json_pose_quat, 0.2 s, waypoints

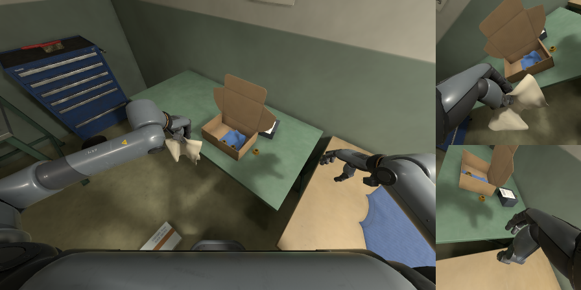R 394 -436 186, 1 0 -100, 98 21 1, 55, tips 17 11 124, 27 82 125, 6 83 124, -16 83 121. L 501 131 243, 0 0 -100, -91 42 0, 0, tips 12 -37 124, 24 -51 125, 6 -54 126, -13 -48 121. Base. Head 0 52. Camera 126 0 686, 61 0 -79, 0 -100 0
{"right": {"position": [0.394, -0.436, 0.186], "rotation": [0.004, 0.629, 0.777, 0.005], "gripper": 0.055, "thumb": [0.017, 0.011, 0.124], "index": [0.027, 0.082, 0.125], "middle": [0.006, 0.083, 0.124], "ring": [-0.016, 0.083, 0.121]}, "left": {"position": [0.501, 0.131, 0.243], "rotation": [0.001, -0.540, 0.842, 0.000], "gripper": 0.000, "thumb": [0.012, -0.037, 0.124], "index": [0.024, -0.051, 0.125], "middle": [0.006, -0.054, 0.126], "ring": [-0.013, -0.048, 0.121]}, "base": [0.000, 0.000, 0.000], "head": [0.001, 0.908]}

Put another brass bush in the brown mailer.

{"right": {"position": [0.393, -0.436, 0.186], "rotation": [0.004, 0.629, 0.778, 0.006], "gripper": 0.056, "thumb": [0.017, 0.010, 0.124], "index": [0.027, 0.083, 0.125]}, "left": {"position": [0.501, 0.130, 0.243], "rotation": [0.002, -0.540, 0.842, 0.001], "thumb": [0.022, -0.074, 0.105], "index": [0.022, -0.031, 0.115], "middle": [0.006, -0.040, 0.119]}, "base": [0.017, 0.000, 0.007]}
